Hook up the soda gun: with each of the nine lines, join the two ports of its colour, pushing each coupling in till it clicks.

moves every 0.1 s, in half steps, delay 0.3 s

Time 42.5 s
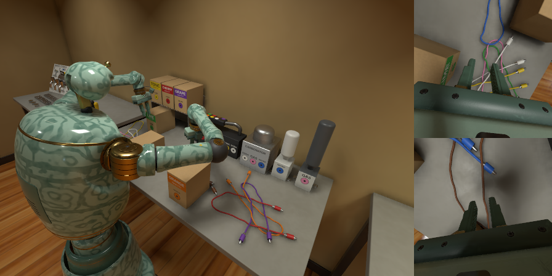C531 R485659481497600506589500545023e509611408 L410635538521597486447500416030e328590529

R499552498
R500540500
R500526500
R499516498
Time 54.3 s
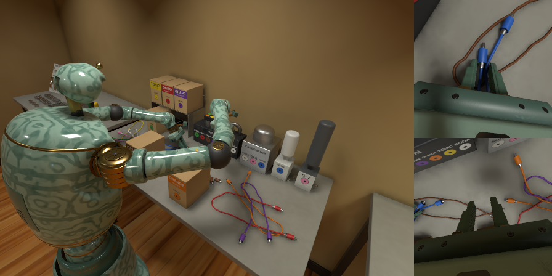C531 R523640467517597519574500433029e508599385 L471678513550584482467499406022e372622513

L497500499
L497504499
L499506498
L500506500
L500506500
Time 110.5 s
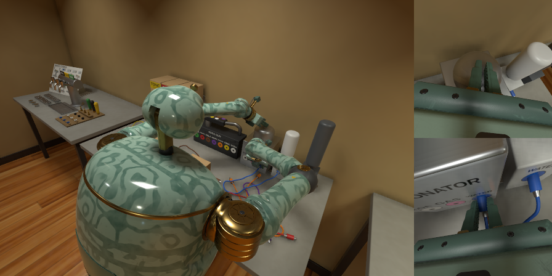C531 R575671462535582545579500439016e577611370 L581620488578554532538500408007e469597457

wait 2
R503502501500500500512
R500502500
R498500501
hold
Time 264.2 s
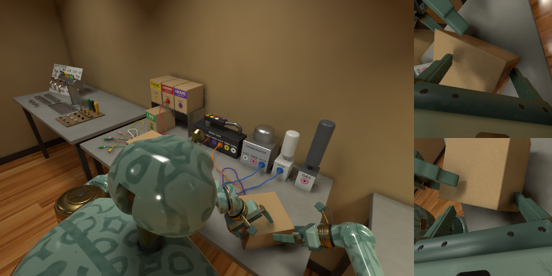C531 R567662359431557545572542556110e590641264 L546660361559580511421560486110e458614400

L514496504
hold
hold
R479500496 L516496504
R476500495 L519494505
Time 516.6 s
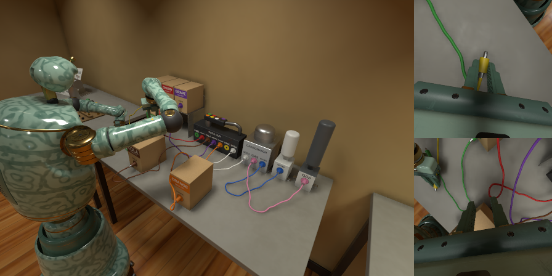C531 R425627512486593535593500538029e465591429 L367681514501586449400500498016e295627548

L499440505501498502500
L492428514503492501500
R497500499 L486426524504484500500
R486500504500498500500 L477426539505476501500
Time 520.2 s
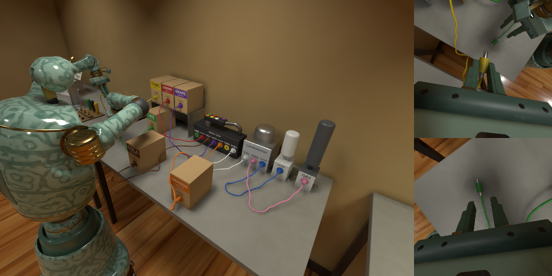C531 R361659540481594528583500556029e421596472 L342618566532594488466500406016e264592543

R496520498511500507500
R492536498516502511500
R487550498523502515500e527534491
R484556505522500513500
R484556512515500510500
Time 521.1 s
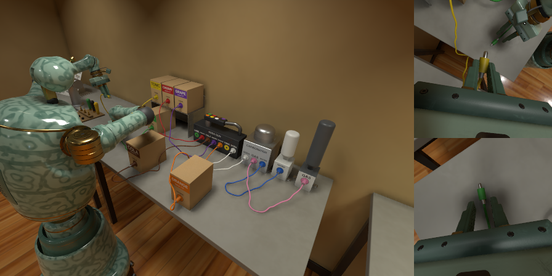C531 R357673541471585545584500555029e426607470 L342618566532594488466500406016e264592543

R495516508
R496508505
hold
R498502501
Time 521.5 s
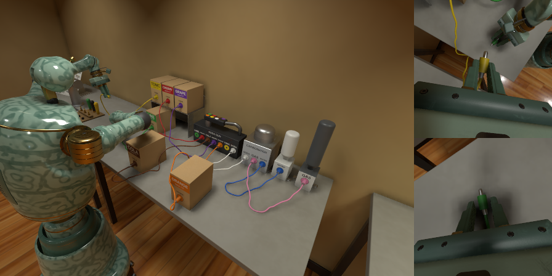C531 R354681545471584545584500555029e421613472 L342618566532594488466500406016e264592543

R498502501501500502471
hold
hold
hold
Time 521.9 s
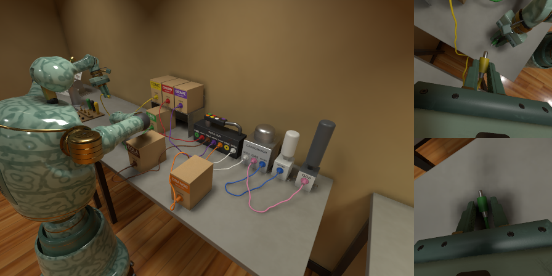C531 R354682545471584545584500555029e420614472 L342618566532594488466500406016e264592543

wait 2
R502494499
R502482496
R504462491498500497500
R510444485494502494500
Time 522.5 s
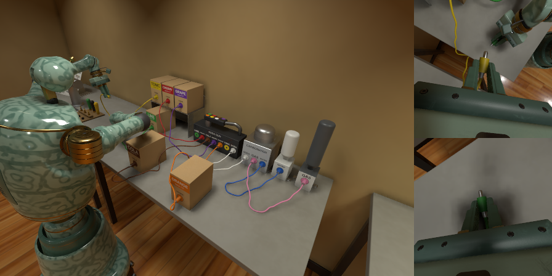C531 R354682545470584545583500555016e421615472 L342618566532594488466500406016e264592543

R517428478489502493500
R529418474483504491500e513424495
R544414472482510490500
R555416472481514488500
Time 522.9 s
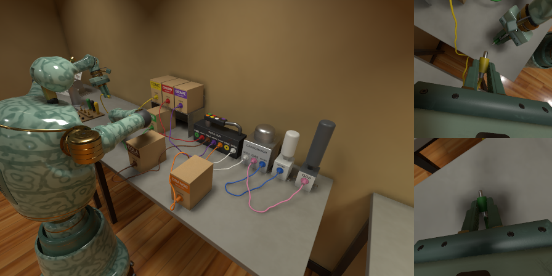C531 R355674544472585544584499554016e422609472 L342618566532594488466500406016e264592543

R569418475481518491500
R576422478482522492500
R579428481483524491500
R582432482484526493500
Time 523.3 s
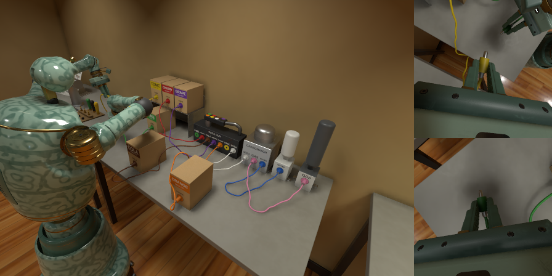C531 R364657538481592535587499549016e426592469 L342618566532594488466500406016e264592543

R587444481486528496500
R592458478489530497500
R599472479494532497500
R603484478497532499500
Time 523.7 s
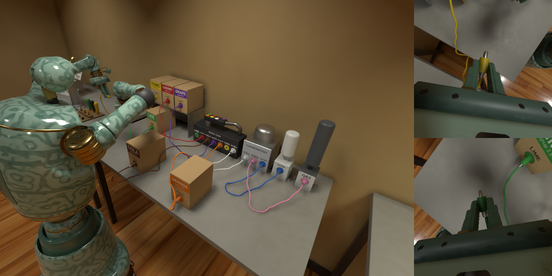C531 R381641534492596525594500533016e431580463 L342618566532594488466500406016e264592543

R604494480498532501500
R606498479500532500500e541492459
R606498479499534498500e536490458
R606498479500534500500e535498461
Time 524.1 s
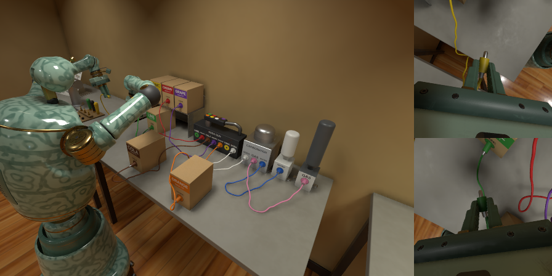C531 R403635530498598521599500510016e440575455 L342618566532594488466500406016e264592543

R606502479500534500500e533502462
R603506481503532501500
R596516482512530505500
R590532484518530508500
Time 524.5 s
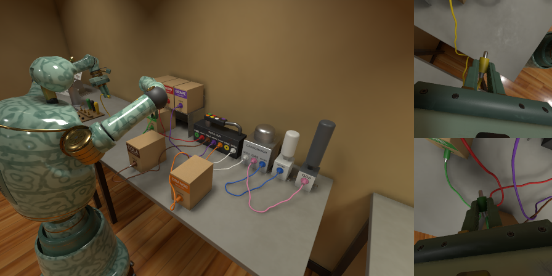C531 R426635525503598521599500485016e449574445 L342618566532594488466500406016e264592543

R586548489527528510500
R582560493532528511500
R578564494536528509500
R574564496537528508500
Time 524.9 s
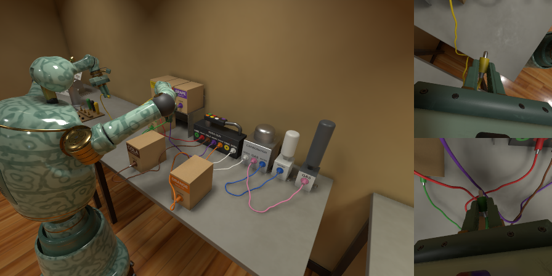C531 R448639522505596527592506462016e458578435 L342618566532594488466500406016e264592543

R565560503532524507500
R556558511525520504500
R540552525517514501500e501534509
R527546533510508501500
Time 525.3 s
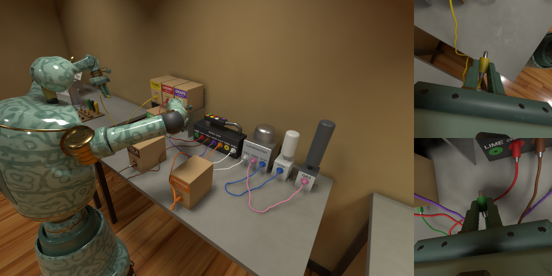C531 R465653521506587549581524447016e467591422 L342618566532594488466500406016e264592543

R517540536
R510534533
R505524525
R504512514
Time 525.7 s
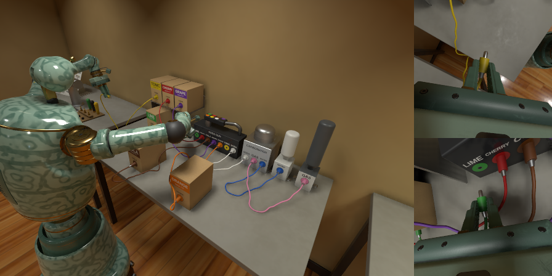C531 R475664526510580560574534442016e468600423 L342618566532594488466500406016e264592543

R501504506
hold
hold
hold
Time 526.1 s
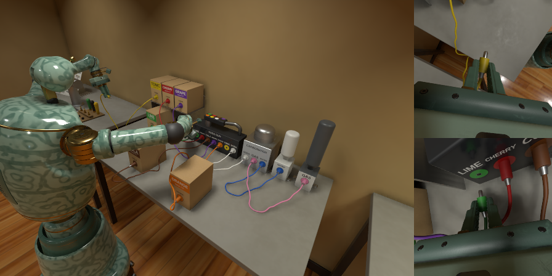C531 R477670531511579560574534442016e466604429 L342618566532594488466500406016e264592543

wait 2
R511500507502498499500
R520500514
R518500515
R514498515
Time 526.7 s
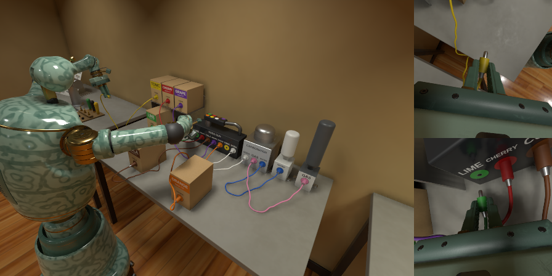C531 R477670531511579560574534442016e466604429 L342618566532594488466500406016e264592543

R510498513
R509498511
R509498511
R509500511
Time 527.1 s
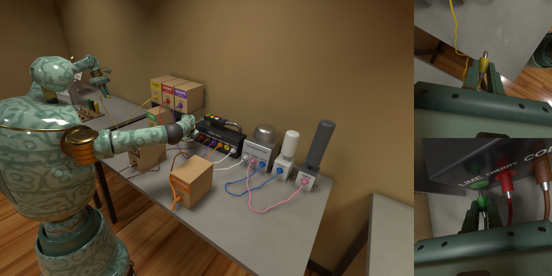C531 R481671535510579561574534443016e464607432 L342618566532594488466500406016e264592543

R507498508
R502498503
hold
hold
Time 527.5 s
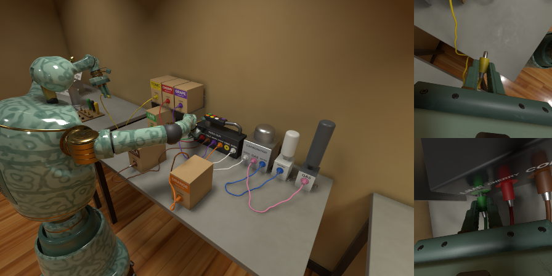C531 R483671537510579560574534442016e463608435 L342618566532594488466500406016e264592543

R505498509
R511498514
R513498518
R515498521
R514498520
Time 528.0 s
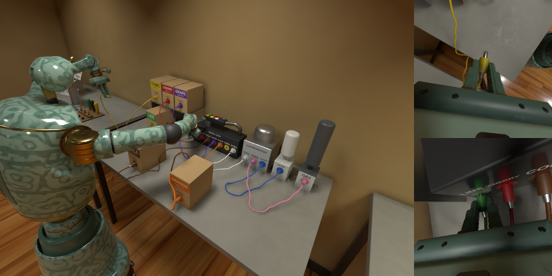C531 R483671537510579560574534442016e462609436 L342618566532594488466500406016e264592543

hold
hold
R503496505
R499496498
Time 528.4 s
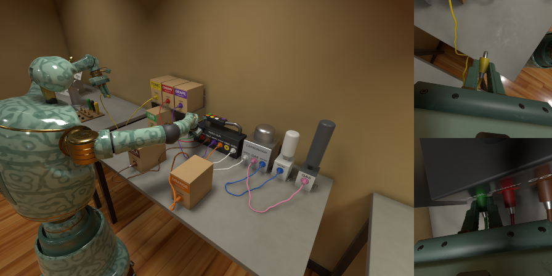C531 R484671539509580559574534442016e461610438 L342618566532594488466500406016e264592543

R496496498
hold
hold
R497496499500500500512
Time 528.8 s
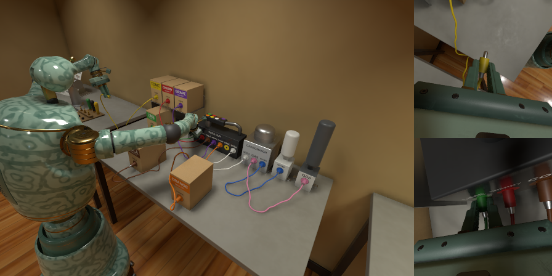C531 R484671539510579560574534442016e462609437 L342618566532594488466500406016e264592543

hold
hold
hold
hold
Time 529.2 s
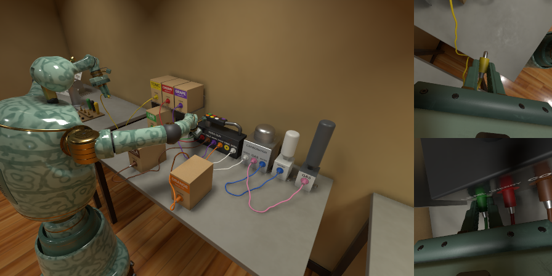C531 R484671539511579560574534442028e462609437 L342618566532594488466500406016e264592543

R499500498
L501498497500498500500
R499494494 L509490495499494498500
R497486488 L519480489499486494500
R494476478e515474477 L537466480498474489500
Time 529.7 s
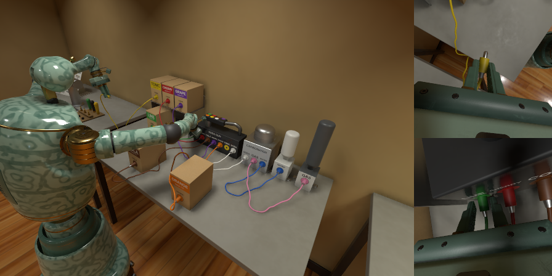C531 R484671539511579560574534442028e462609437 L342618566532594488466500406016e264592543

R491464468498498501500e517466466 L554452473499462487500
R485454455496498505500e520462456 L563444470500454484500
R480446442492496507500 L565440468500452481500
R477444430488492507500 L567438467502452480500
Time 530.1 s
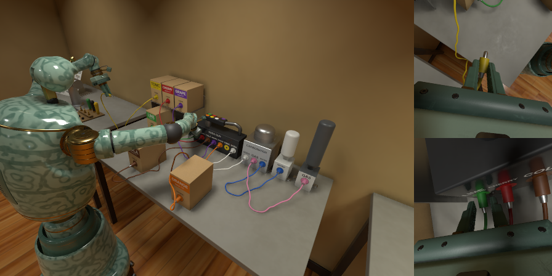C531 R483668536511579560574534442028e464606434 L346614564537592491477500403016e265591543

R476444421483490507500 L566438470502452480500
R484448414483488503500 L563442472503454482500
R492452407484486500500 L555448475504460484500
R500456402484484496500 L540460481505470488500
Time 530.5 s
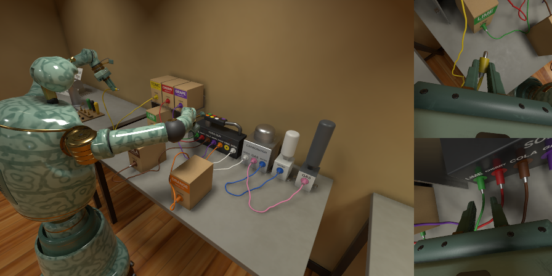C531 R480657524506582556575533443028e468598422 L361602557550587507513501401016e269585543

R505460402483482494500e503476431 L525474487505480492500
R506460401484482493500e499478428 L510488494502490496500
R508460400484482493500
R507460398485482490500 L497498499
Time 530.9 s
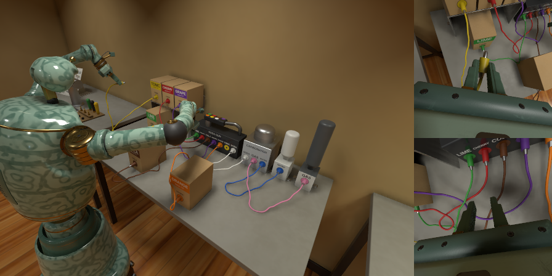C531 R478647505502588547581526447028e470592407 L373591552555580525541500409016e277576543

R506462401485484490500
R509462402485484490500
R510462403485484490500
R507466414488486491500
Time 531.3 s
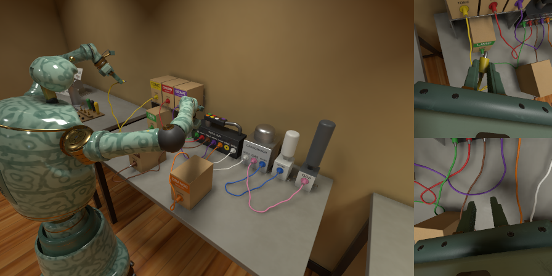C531 R479638483502593537588515456028e470589390 L374589551555579528545500411016e278575543

R506470427489488493500
R504478449491490493500
R504486467495494496500
R502492485
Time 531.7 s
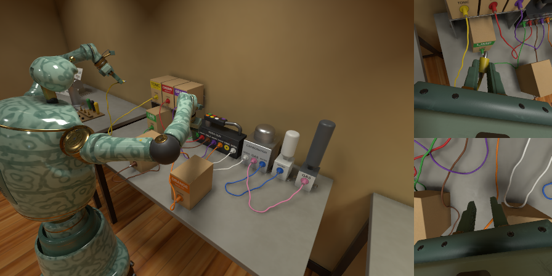C531 R481630462506596529594505465028e467590376 L374589551555579528545500411016e278575543

hold
R499500498
hold
hold
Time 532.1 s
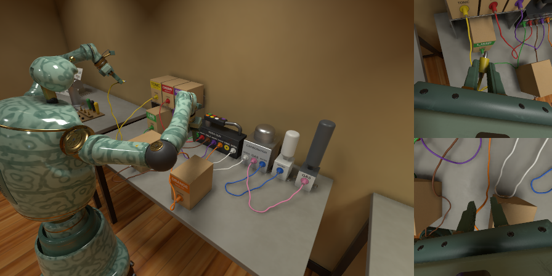C531 R482627455508596526595500469028e465591371 L374589551555579528545500411016e278575543

hold
B500498500
B500494500
B501487500
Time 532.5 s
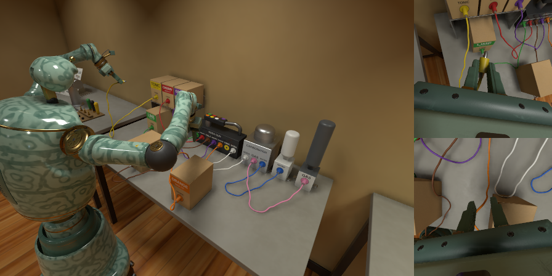C531 R482627454508596525595500469028e465591371 L374589551555579528545500411016e278575543

B501480500
B502473500
B502467500
B503462499
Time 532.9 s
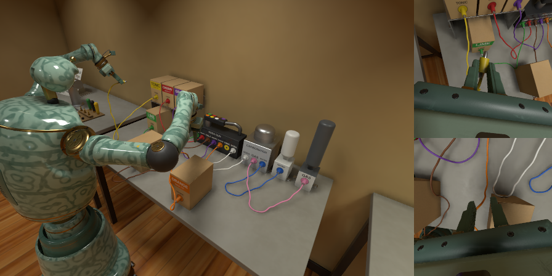C531 R484627453508596525595500469028e468591369 L376589550555579528545500411016e280575541

B503456499
B503451500
B503447500
B504443499
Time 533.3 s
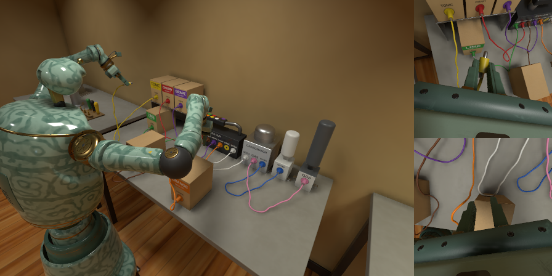C531 R496627445508596525595500469028e479591361 L388589542555579528545500411016e292575533

B504441499
B504438499
B504436499
B504436500
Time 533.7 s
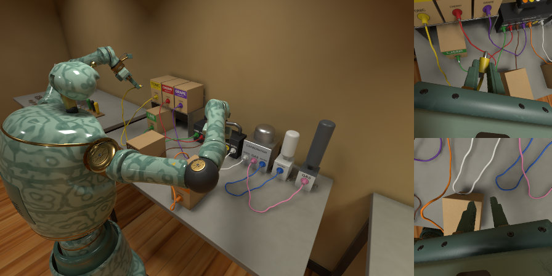C531 R515627432508596525595500469028e498591348 L407589529555579528545500411016e311575521

B504437500
B504438499
B504439499
B504440499
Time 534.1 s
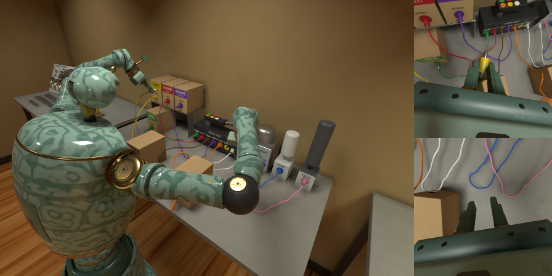C531 R539627416508596525595500469028e521591332 L431589513555579528545500411016e335575505

B504444500
B504447500
B503452499
B502457499
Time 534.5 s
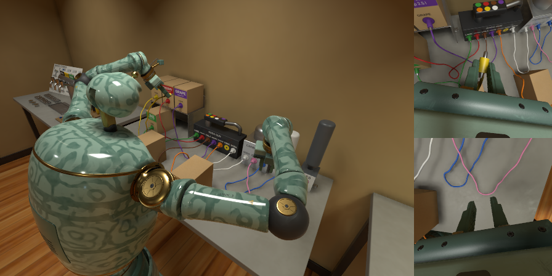C531 R561627400508596525595500469028e543591317 L454589498555579528545500411016e357575490

B502462500
B502468500
B502474500
B502481500
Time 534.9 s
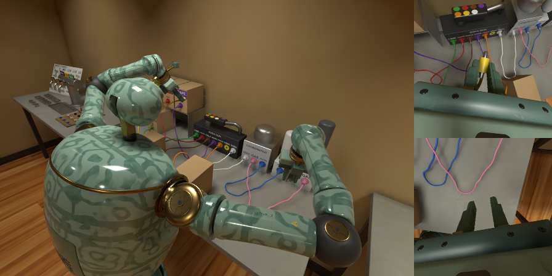C531 R579627388508596525595500468028e561591305 L472589486555579527545500410016e375575478

B501488499
B500494499
hold
hold
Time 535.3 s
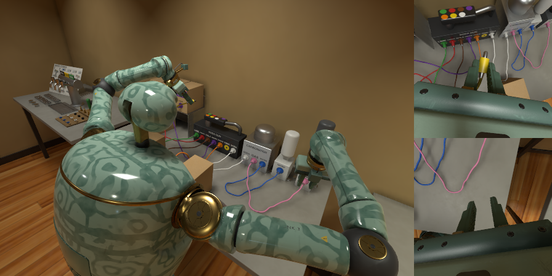C531 R589627381508596525595500469028e571591298 L482589479555579528545500411016e385575472

hold
hold
hold
hold
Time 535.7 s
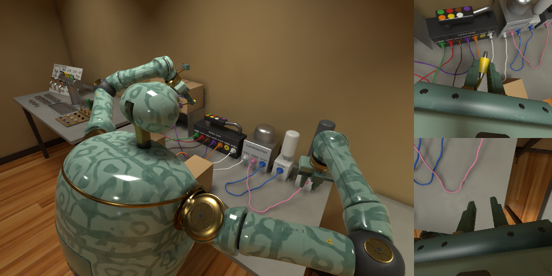C531 R590627380508596525595500468028e572591297 L482589478555579527544500410016e387575471

L509508504500496500500
L522520510500492500500
L539536519500486500500
L552550525500480500500
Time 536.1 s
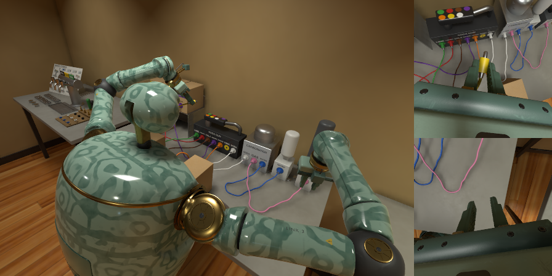C531 R590627380508596525595500468028e572591297 L483589478555579527544500410016e387575471

L559562525500478500500
L558568519500480500500
L552576509499482503500
L546582499498484504500
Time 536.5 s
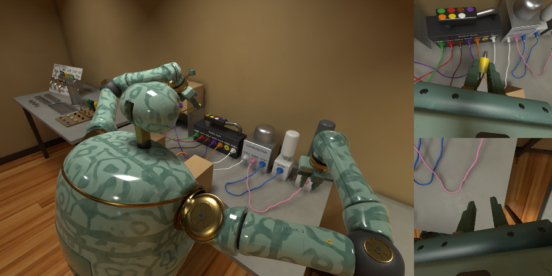C531 R590627380508596525595500468028e572591297 L491597483552579533554500416016e394575473

L541586494498486504500
L539588491498486504500
L538588489497486502500
L538590489495486503500
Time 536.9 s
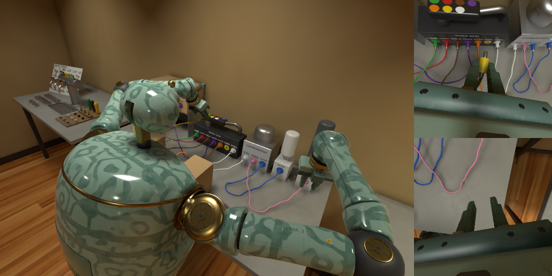C531 R590627380508596525595500468028e572591297 L502614485545581538565500424016e407579475

L537592492496488505500
L534592494498488504500
L531592498497488502500
L531588505498490501500e546542491
